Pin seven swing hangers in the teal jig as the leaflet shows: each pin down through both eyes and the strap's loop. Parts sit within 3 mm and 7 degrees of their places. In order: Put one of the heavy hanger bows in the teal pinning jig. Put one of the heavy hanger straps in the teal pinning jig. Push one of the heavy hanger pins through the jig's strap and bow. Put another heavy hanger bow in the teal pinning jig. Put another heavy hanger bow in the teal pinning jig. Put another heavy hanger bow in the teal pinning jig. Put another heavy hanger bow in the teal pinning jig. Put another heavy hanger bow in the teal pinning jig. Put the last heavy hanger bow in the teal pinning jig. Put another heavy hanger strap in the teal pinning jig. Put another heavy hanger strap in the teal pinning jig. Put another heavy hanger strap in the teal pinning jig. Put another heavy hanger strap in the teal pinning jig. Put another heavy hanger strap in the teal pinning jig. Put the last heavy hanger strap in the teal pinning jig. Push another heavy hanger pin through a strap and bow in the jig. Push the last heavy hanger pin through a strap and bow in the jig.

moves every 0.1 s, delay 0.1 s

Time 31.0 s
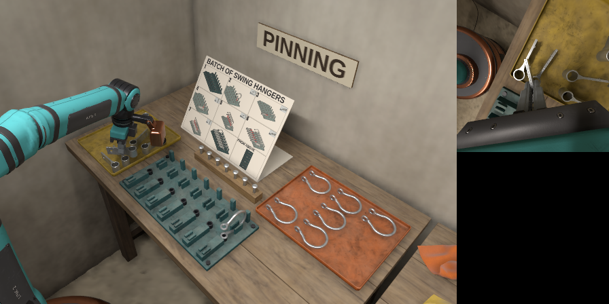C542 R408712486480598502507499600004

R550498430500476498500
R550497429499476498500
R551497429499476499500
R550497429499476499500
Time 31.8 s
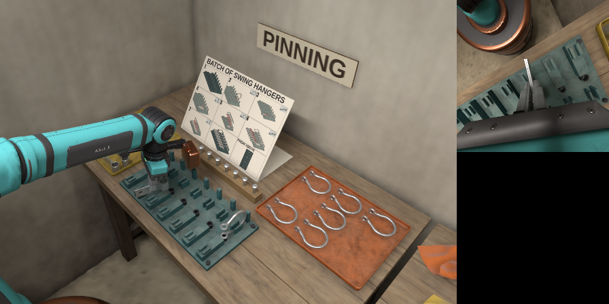C542 R443711439483598492454499589004

R551497430498479500500
R551497430498483500500
R550498430498487500500
R550498430499491500500
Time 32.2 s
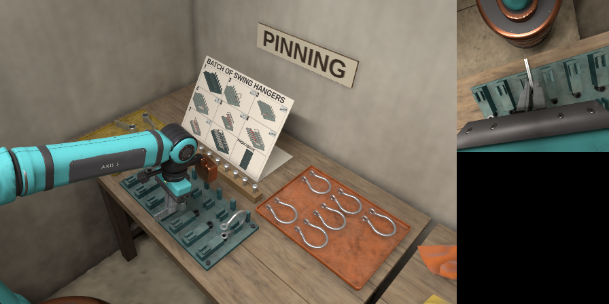C542 R458711420484598489437499577004

R548498432
R544498440
R537499451
R529503470
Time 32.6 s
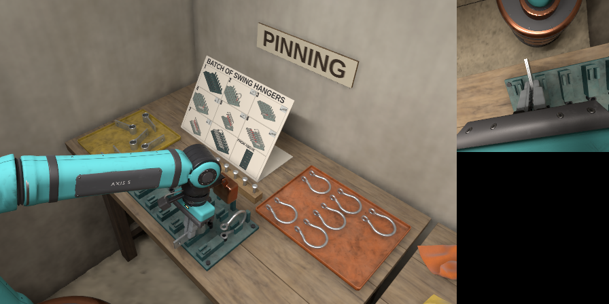C542 R473711399484598488431498573004

R522507487
R515508499
R510507503
R506504503
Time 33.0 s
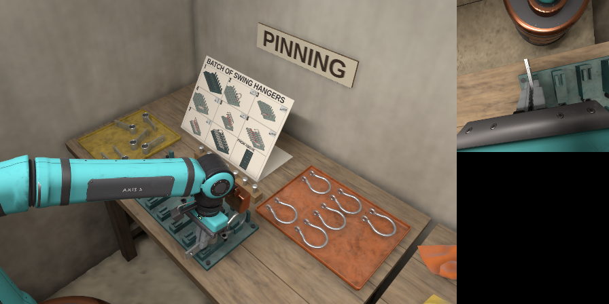C542 R482713392485598487431499572004

R503502502
hold
hold
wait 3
R499499501
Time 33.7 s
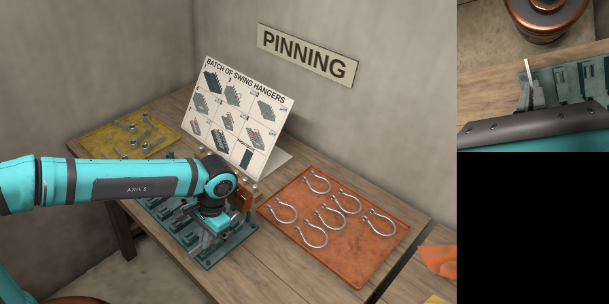C542 R483714393485598486431499572004

hold
hold
R499499500
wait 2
R499503500
R500506501499500500500
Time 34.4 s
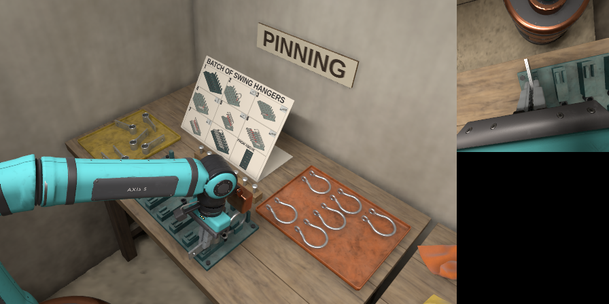C542 R483715393485598486431499572004

R503506504
R507503508
R511501511
R514500513
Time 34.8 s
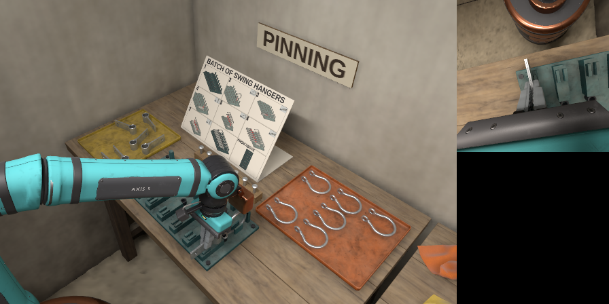C542 R485717394485598486431500572004

R513500513
R511499511
R507500507
hold
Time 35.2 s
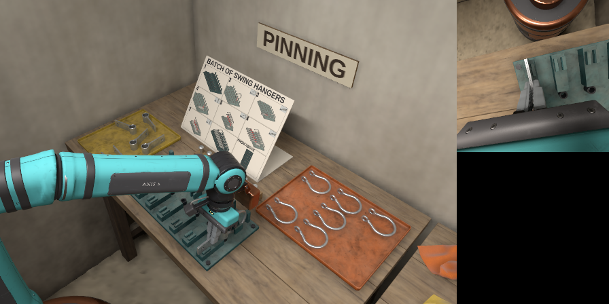C542 R489717399485598485431500572004

R501500502
hold
hold
hold
R500499499500501500516
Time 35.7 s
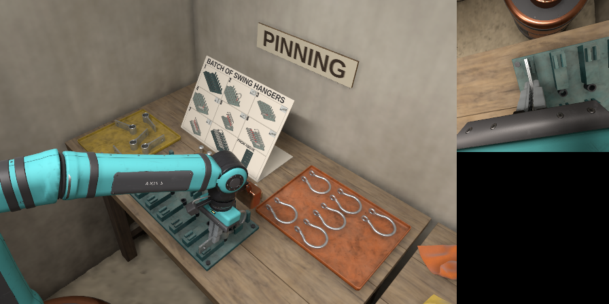C542 R490717399485598486431500572004

hold
hold
R499499500
R499498500
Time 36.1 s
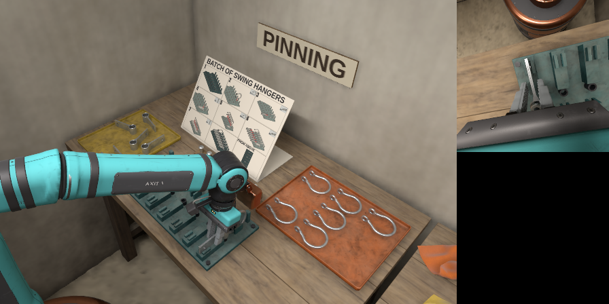C542 R490717399485598486431500573020

R499493500
R499486500
R501473504
R505463509500501499508
R513462521501503497500
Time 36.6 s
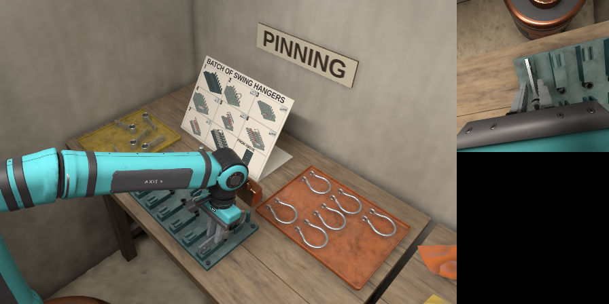C542 R490714399485598486431500573020

R520468533502505496500
R529480547504508494500
R536489558505511492500
R541496564506513491500
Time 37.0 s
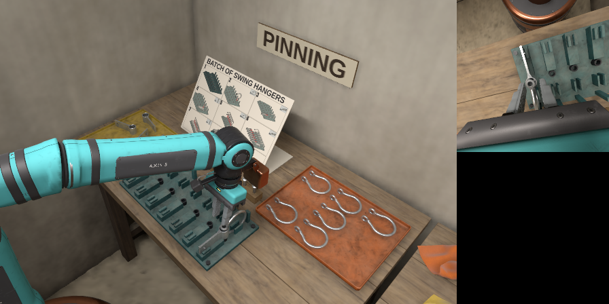C542 R495703409488599488435501576028

R542498567507513491500
R542499567507512492500
R541500566506511493500
R536504558505508495500
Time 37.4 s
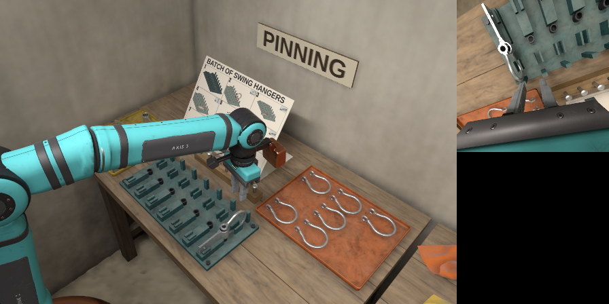C542 R507702427495600495445502584028

R529509547503504497500
R519514531
R511517518
R504515508
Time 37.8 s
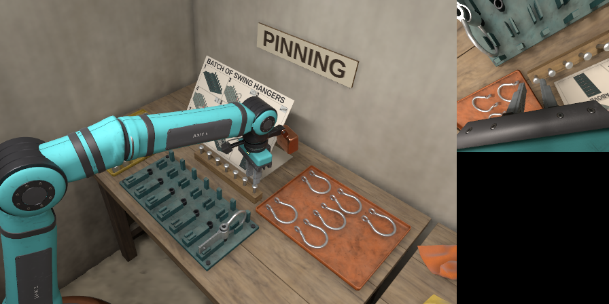C542 R519705446500600499452500588028

R501511502
R500507500
R500504499
hold
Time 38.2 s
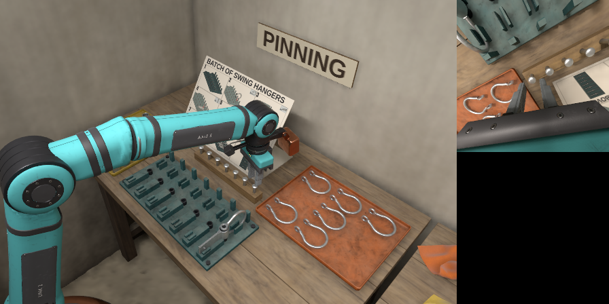C542 R520709448500600500452500588028

hold
R499499500
hold
hold
R499505499
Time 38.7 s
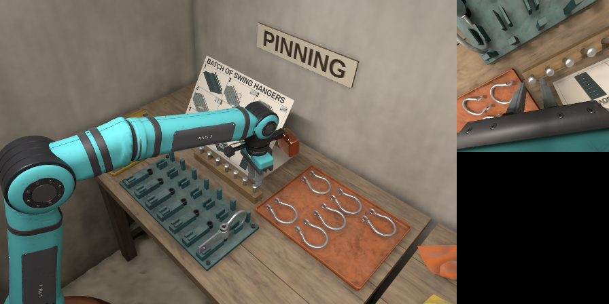C542 R520710448500600500452500588028

R500511498
R500514498
R500513498
R499508499
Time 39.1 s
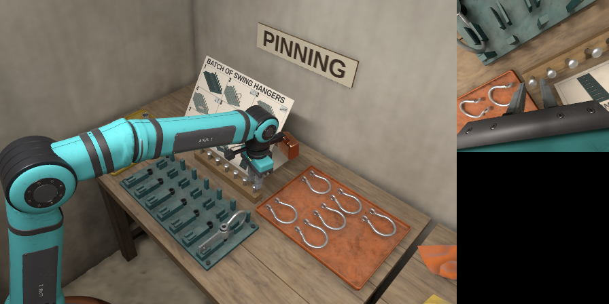C542 R521713448500600500452500588028

hold
hold
R499499500500500500472
hold
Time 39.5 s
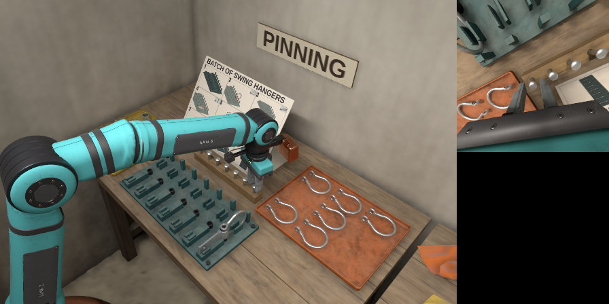C542 R520715448500600500452500588028

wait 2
R499498499
R499493499
R499487499
R500478499
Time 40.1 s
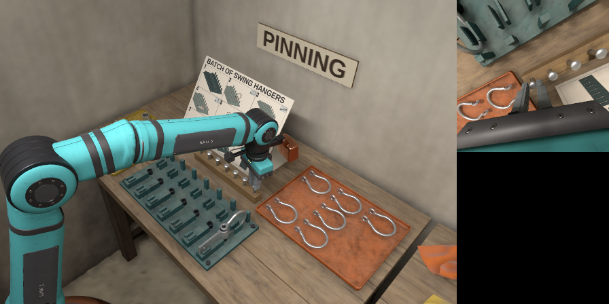C542 R520715448500600500452500588016

R499473499
R498468498
R497467496
R495471493
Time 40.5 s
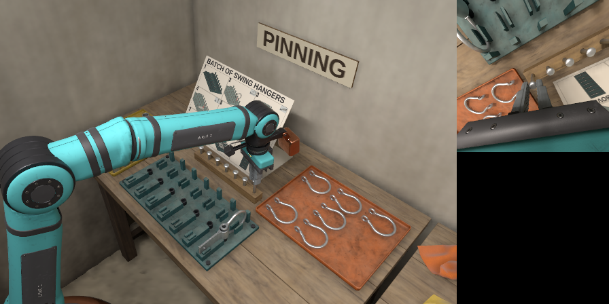C542 R520707448500600500452500588016

R494479490
R495487492
hold
hold
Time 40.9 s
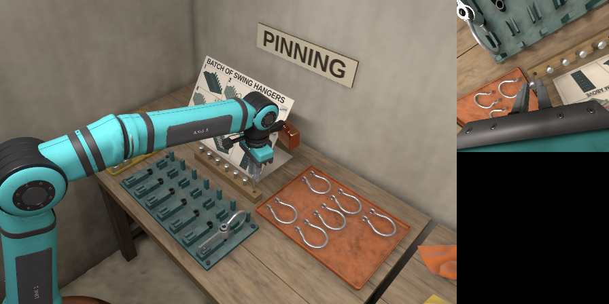C542 R519700445500600500452500588016

R499499499
hold
hold
R498493498
R496487494
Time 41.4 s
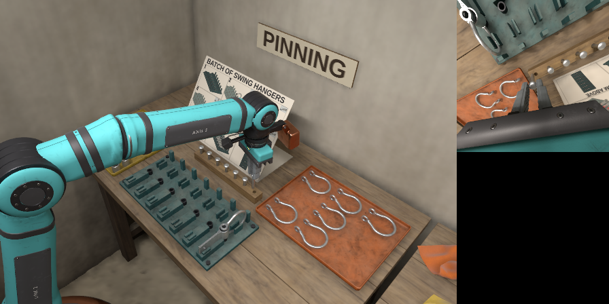C542 R519700445500600500452500588016

R490480483
R482478471500499500500
R473477455500493500500
R466479443500487500500
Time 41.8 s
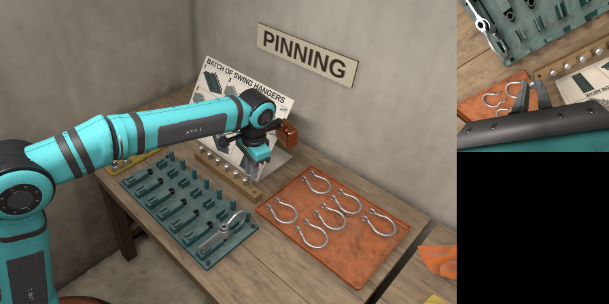C542 R515694439500600500452500588016

R462484434500481500500
R460491433500480500500
R463497438500484500500
R468501447500490500500
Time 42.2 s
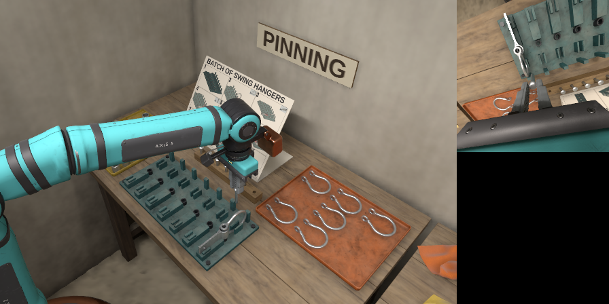C542 R505690421500600501438500578016

R477507462
R485512476
R492513487
R496511494
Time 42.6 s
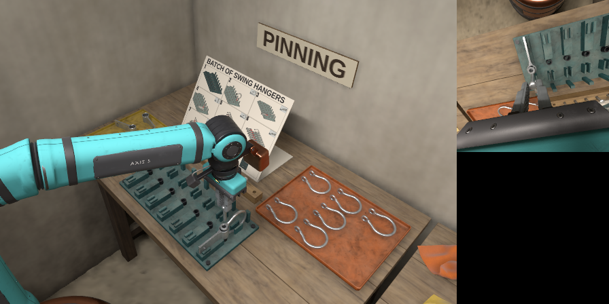C542 R497692407500600501431500572016

R498507498
hold
R499501500
hold
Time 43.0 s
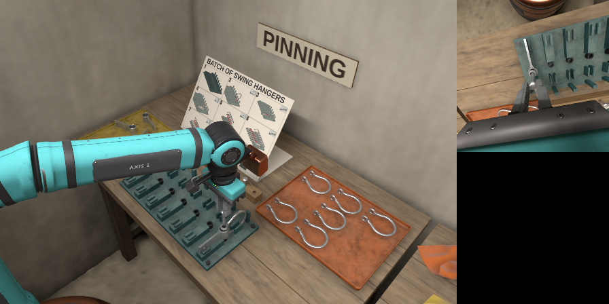C542 R496695406500600500431500572016

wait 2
R500501499500500501500
R500504499
R500508499501500501500
R499511499
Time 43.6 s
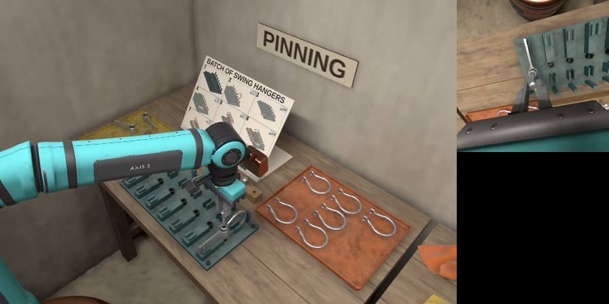C542 R497696406500600500431499572016

R499515499
R499518500
R499520500
R499521500
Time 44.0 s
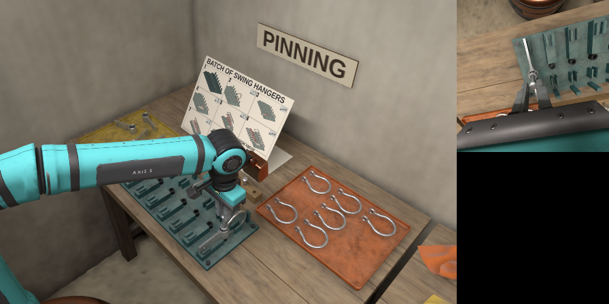C542 R497700405499600501431498572016

R499519500
R499516500
R499513500
R499511499
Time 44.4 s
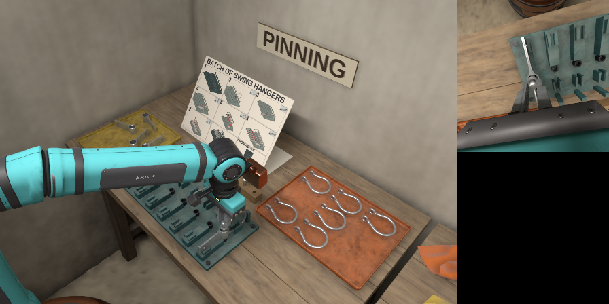C542 R497706406499600501431498572016

R499507499
hold
R499500500
hold
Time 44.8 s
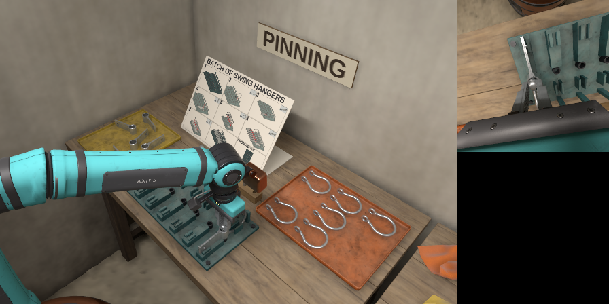C542 R497710406499600501431498572016

hold
R499499500500500500515
R499499500500500500512
hold
hold
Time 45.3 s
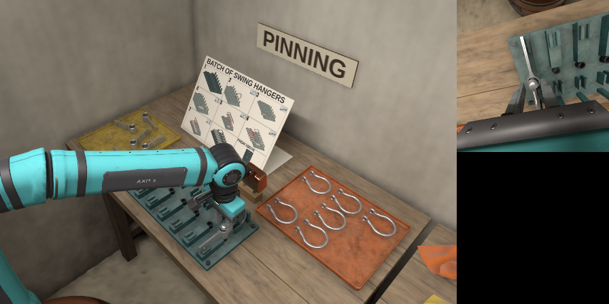C542 R497710406499600501431498572031

R499495499
R500489499
R505483501
R515480504500501500500
